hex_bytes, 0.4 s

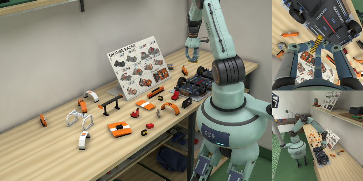R 313 763 1893, 2 100 4, -45 5 -89, 5, tips 0 -17 146, 6 5 144, -5 5 145. Base. Camera 928, -2 45 89, 100 5 0

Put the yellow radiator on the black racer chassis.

B344349388238129FEED8800800800800800800800800800800800800
